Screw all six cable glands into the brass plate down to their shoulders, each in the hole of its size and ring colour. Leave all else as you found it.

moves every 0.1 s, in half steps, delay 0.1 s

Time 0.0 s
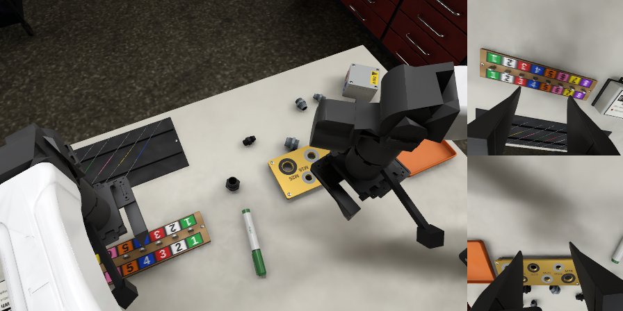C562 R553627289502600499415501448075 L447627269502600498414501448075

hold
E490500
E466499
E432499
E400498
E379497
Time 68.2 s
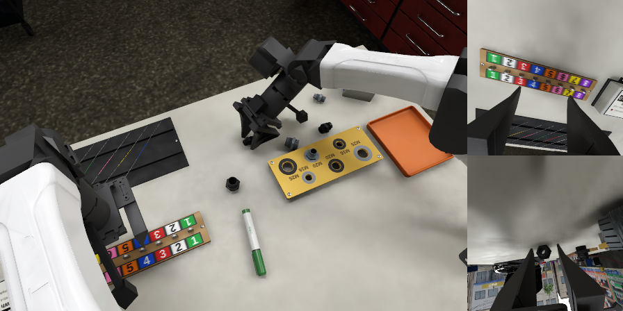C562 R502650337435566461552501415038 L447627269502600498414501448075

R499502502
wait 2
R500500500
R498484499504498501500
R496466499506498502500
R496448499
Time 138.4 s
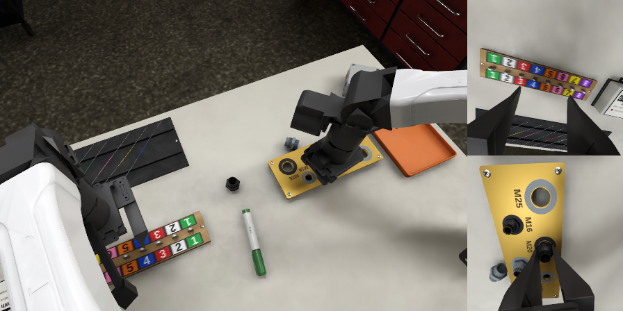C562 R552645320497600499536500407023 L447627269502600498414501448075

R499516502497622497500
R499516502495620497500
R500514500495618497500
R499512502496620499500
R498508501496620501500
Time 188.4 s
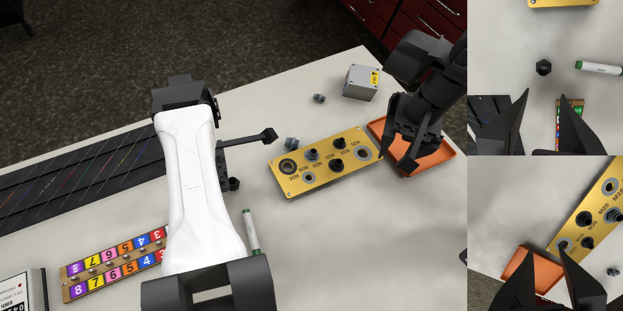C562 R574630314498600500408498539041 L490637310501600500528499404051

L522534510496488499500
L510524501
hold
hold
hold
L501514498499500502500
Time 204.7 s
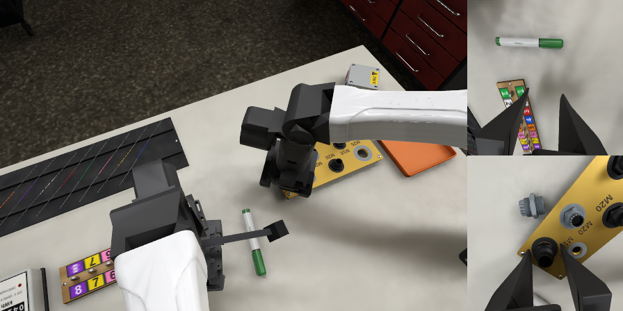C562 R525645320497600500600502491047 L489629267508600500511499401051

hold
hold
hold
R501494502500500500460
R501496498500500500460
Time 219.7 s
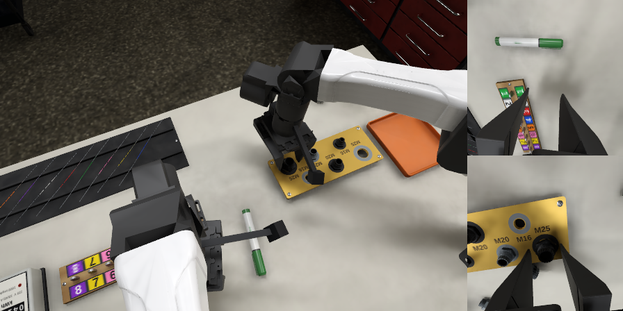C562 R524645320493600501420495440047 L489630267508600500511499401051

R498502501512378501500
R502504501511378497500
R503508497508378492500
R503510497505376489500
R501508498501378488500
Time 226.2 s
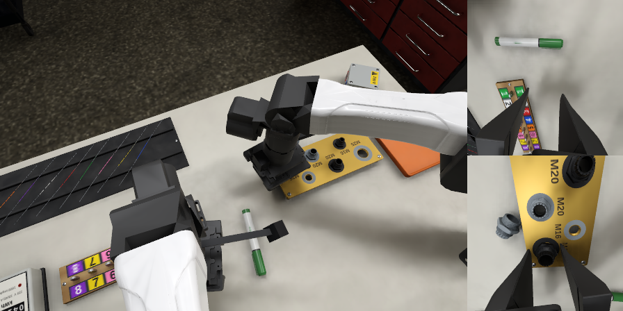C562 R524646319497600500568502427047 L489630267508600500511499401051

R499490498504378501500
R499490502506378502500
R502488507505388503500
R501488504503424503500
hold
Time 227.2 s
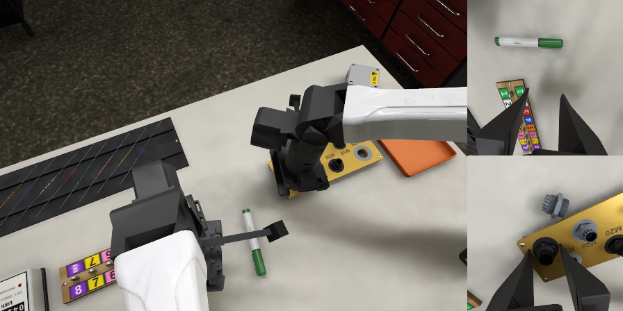C562 R524646320498600500599502513029 L489630267508600500511499401051

R499498498500500500490
R500498500500508500490
R499504498498546499490
R497510495496590499500
R500510500494618498500
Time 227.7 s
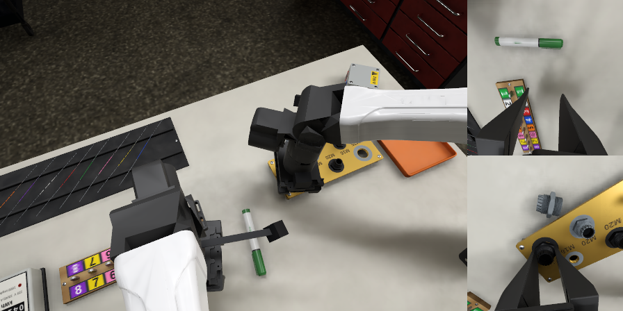C562 R524646319498600500599502486029 L489630267508600500511499401051

R503510503496626499500
R501510498496624499500
R501508498496624499500
R500502500497626505500
R498494501497626512500
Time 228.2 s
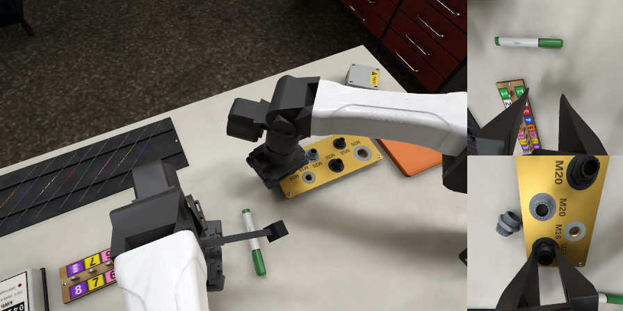C562 R525646320496600500537501407029 L489630267508600500511499401051

R496492501495626511500
R496492501494626509500
R498496501491622504500
R500498500488622499500
R502498501486624496500
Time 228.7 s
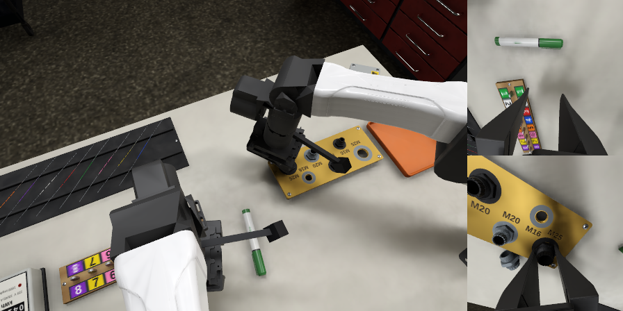C562 R525646320493600502438498421029 L489630267508600500511499401051

R499496502487626494500
R499494504490624497500
R497494503492628500500
R497494505495624503500
R498494506495626503500
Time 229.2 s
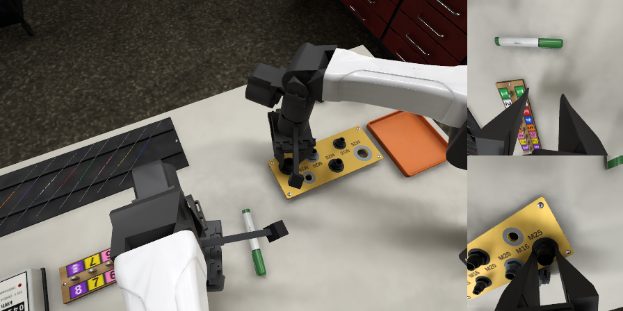C562 R525646320498600500401498515029 L489630267508600500511499401051

R498494501497624503500
R497494497497614503500
R499496502498574501500
R501498504500532500518
R501498502500508500500
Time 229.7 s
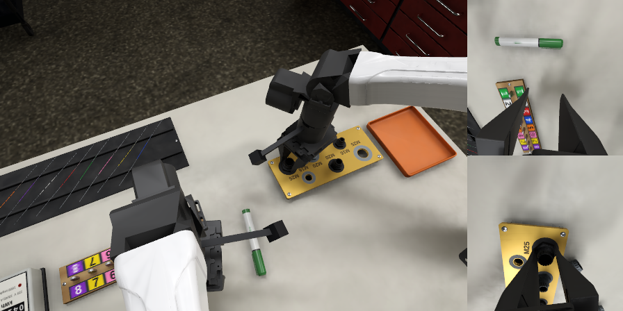C562 R524646319497600499438499578040 L489630267508600500511499401051

hold
hold
R502496501502494501500
R501498502502456501500
R501498502502410501500
R498502499502384501500
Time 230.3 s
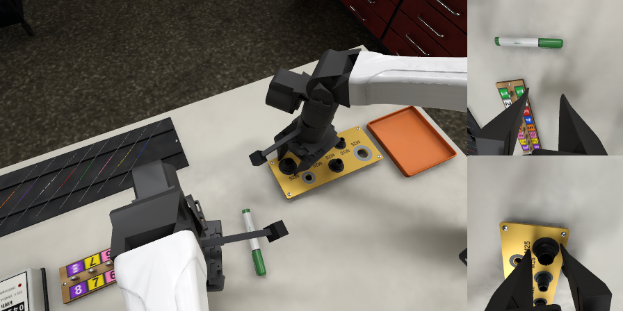C562 R525646319498600499430499572047 L489630267508600500511499401051

R497506495502376499500
R502510499502378499500
R502510499504378499500
R501502496507376504500
R497494497510376509500
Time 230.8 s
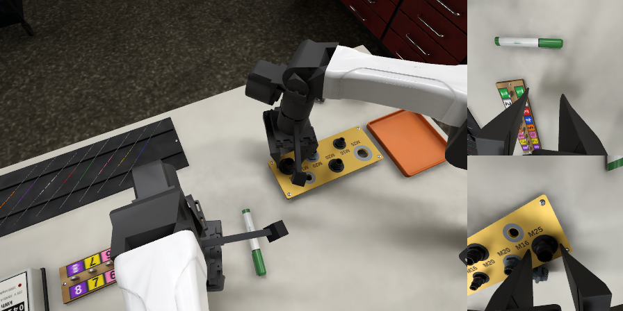C562 R524645319496600500405496468047 L489630267508600500511499401051

R498494499512376507500
R497502503514376504500
R498508501511380497500
R500512500508380492500
R501510498505378489500
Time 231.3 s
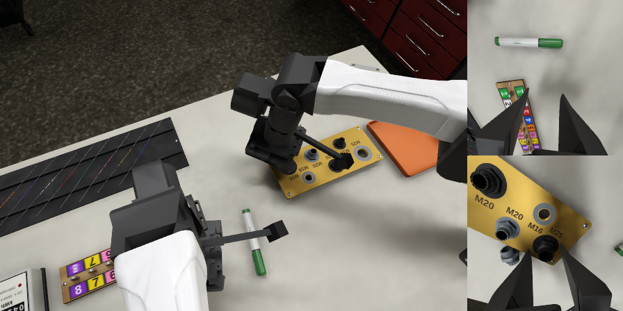C562 R525645319492600502481501402047 L489630267508600500511499401051

R501504498503378488500
R501502498502378492500
R499500498503376495500
R499492496504376499500
R497488497506378502500
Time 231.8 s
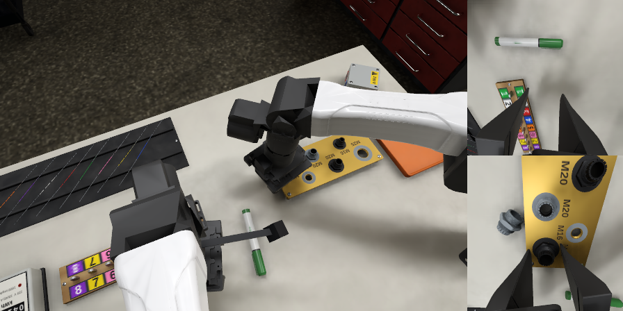C562 R524646319498600500575502434047 L489630267508600500511499401051

R501490502505378503500
R502490509503388503500
R501488504503424503500
hold
R501492502501492502500
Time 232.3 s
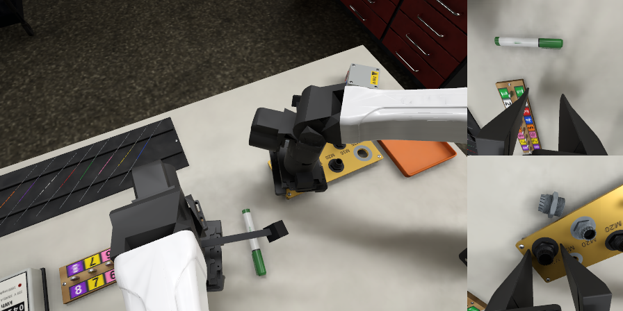C562 R524646320498600500599502511047 L489630267508600500511499401051

R501492502
hold
R501490502501500502460
R500492500499500502460
R500496500500500500462
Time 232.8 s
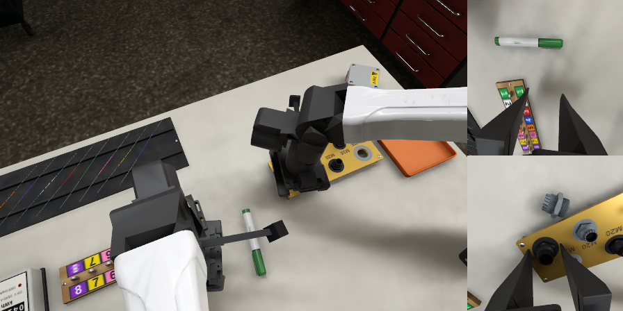C562 R524646320498600500599502514030 L489630267508600500511499401051

R498496499
R498496499499508502500
R499502498498548499500
R499508496496592499500
R500508500497620497500
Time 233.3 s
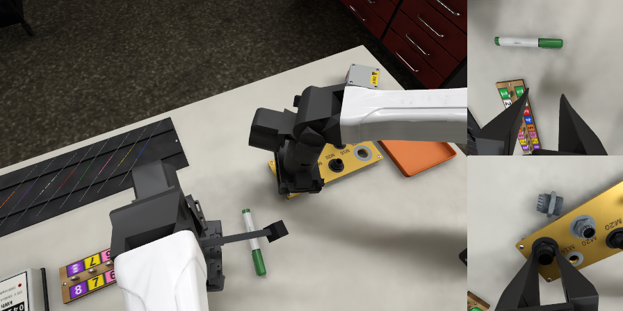C562 R524646319498600499599502485029 L489630267508600500511499401051

R503508503497626497500
R502508501496624499500
R501506498496624499500
R500500500497622505500
R498492501499622510500
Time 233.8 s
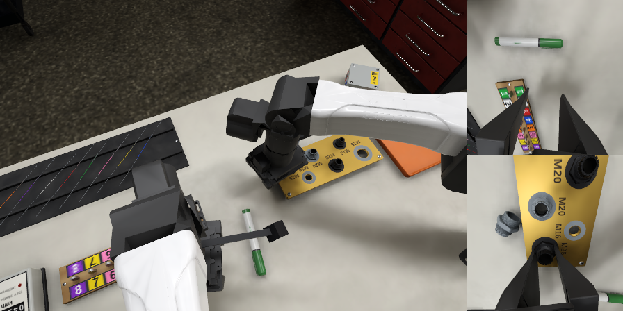C562 R525646320496600500536501407029 L489630267508600500511499401051

R496492501497622512500
R496492501494624509500
R498494499491624504500
R502496499488626499500
R502496499487624494500
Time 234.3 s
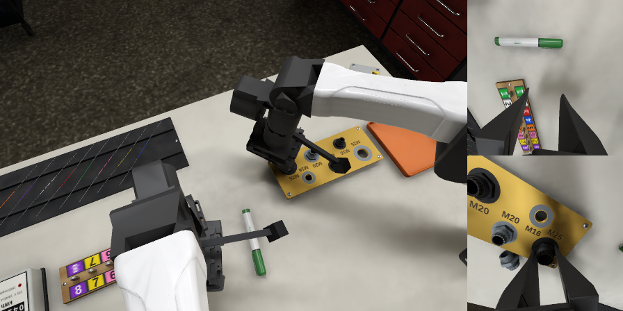C562 R525646320493600503438498422029 L489630267508600500511499401051

R502494501487624494500
R499492502488624497500
R497492503492626500500
R497492503495624503500
R497492503495624503500
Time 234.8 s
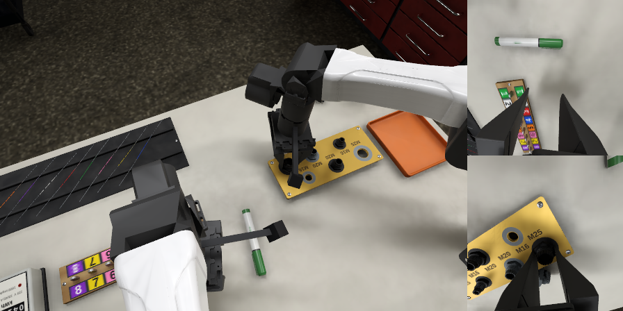C562 R525646320498600500400498505029 L489630267508600500511499401051

R496494499495624503500
R495494497497614503500
R498496501499578502500
R501496504499534502518
hold
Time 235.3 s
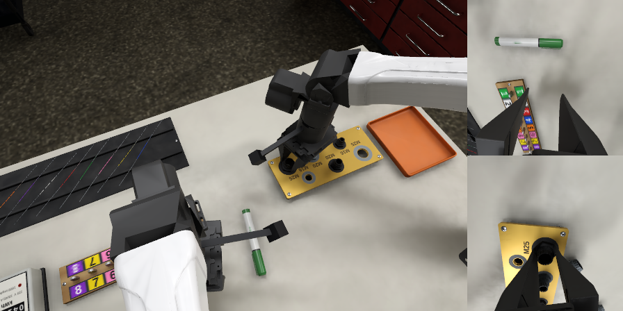C562 R524646320498600500438499579036 L489630267508600500511499401051

R498496499
hold
R497496505501494502500
R498496506501456502500
R497498505502412501500
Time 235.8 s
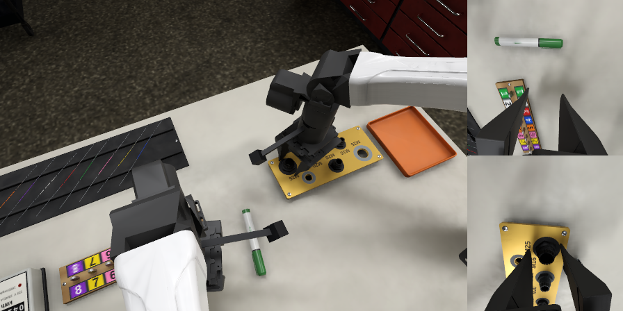C562 R525646319498600499430499571047 L489630267508600500511499401051

R493502502502384501500
R497508495502376501500
R503512497502378499500
R503510497504376499500
R501502496507378504500
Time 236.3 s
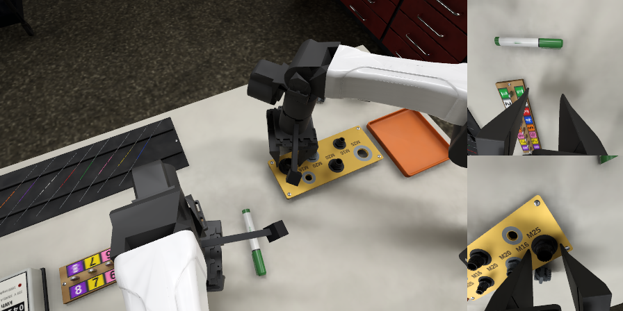C562 R524646320497600500403497477047 L489630267508600500511499401051

R499494496510378509500
R498494499512378507500
R497496503514378504500
R498504501511378499500
R498508501508378494500
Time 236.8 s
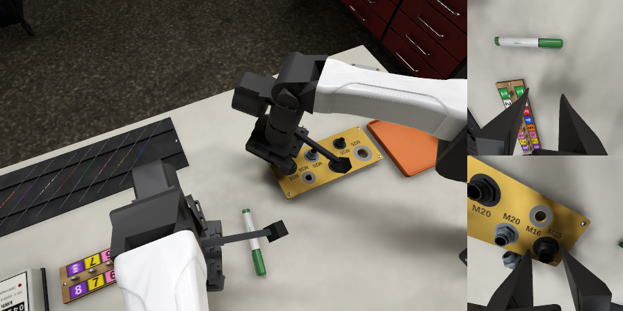C562 R525645319492600502470499405047 L489630267508600500511499401051

R498506499505376491500
R501504498503378488500
R497502497504378493500
R497500497503378497500
R497492497504376501500
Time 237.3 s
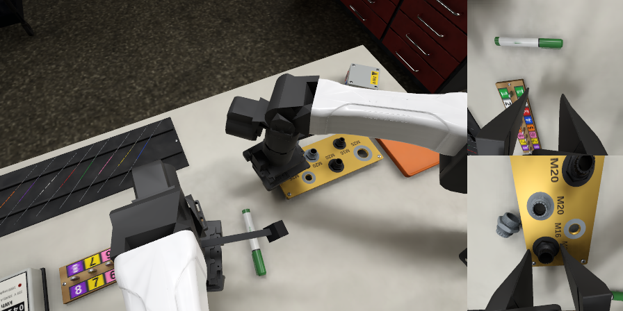C562 R524646319497600500568502427047 L489630267508600500511499401051

R499490498504376501500
R501490502506378502500
R502490507505386503500
R501490502503424503500
hold
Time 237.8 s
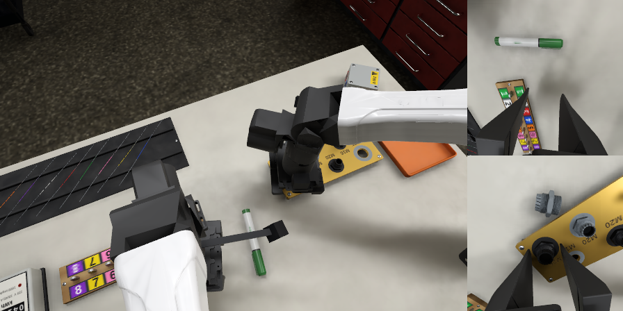C562 R525646320498600500599502511047 L489630267508600500511499401051

hold
hold
R499494502499500502460
R500498500500500500460
R500498500500500500460
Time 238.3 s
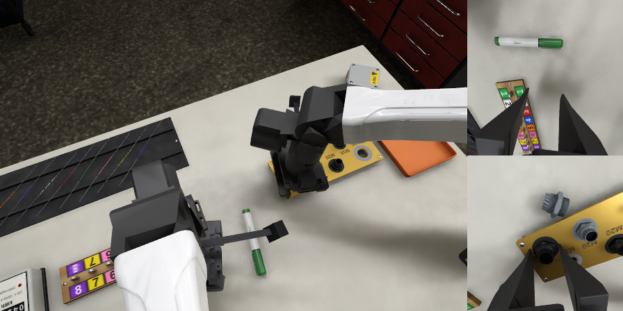C562 R524646319498600500599502514029 L489630267508600500511499401051

R498498499499508502490
R497502497498546501490
R499508498496590499490
R500508500497618497500
R503508505496628499500
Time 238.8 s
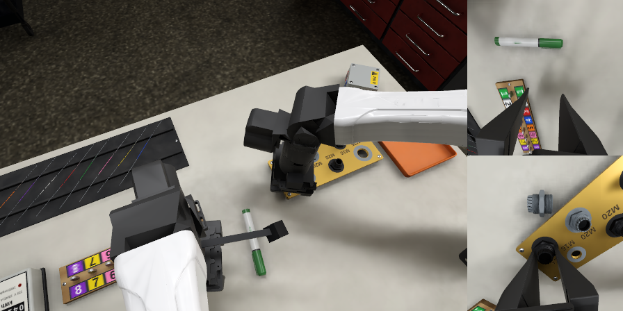C562 R525646320498600499594502465029 L489630267508600500511499401051

R502508501496626499500
R502506501496626499500
R500500500497624503500
R499494502497624510500
R498492501497624512500
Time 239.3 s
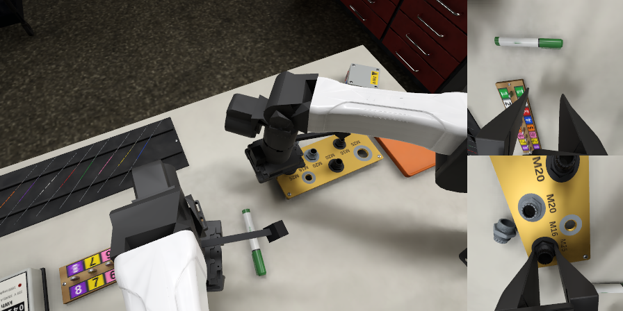C562 R525646320494600500517501401029 L489630267508600500511499401051

R498492501494626509500
R501494498491626504500
R503496497488624497500
R504496499487624494500
R502494499487624494500
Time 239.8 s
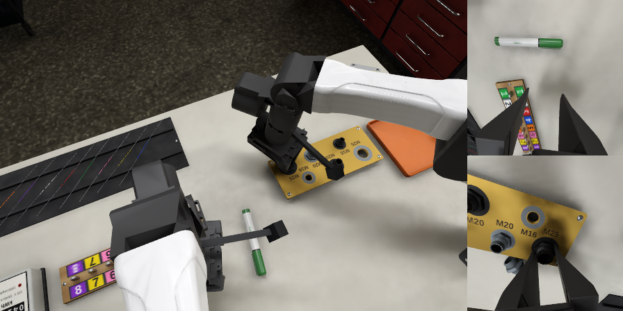C562 R525646320495600502423497436029 L489630267508600500511499401051

R500494500488626497500
R498492501491624502500
R498492501493624502500
R498494501495624503500
R497494497495624503500
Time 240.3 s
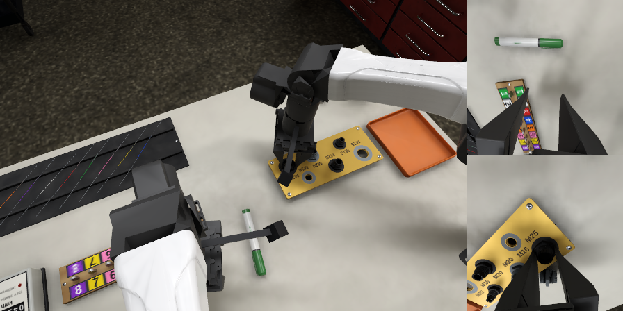C562 R525646320498600500406498535029 L489630267508600500511499401051

R495494495495616503500
R498496499497576503500
R499496502499534502518
R500496500499508502500
R498496499
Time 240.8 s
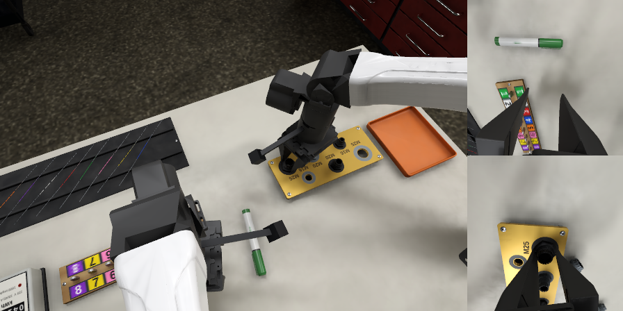C562 R525646320498600500438499579047 L489630267508600500511499401051

hold
R498496499499494502500
R499496502500456500500
R499498502500410500500
R496502499502384501500
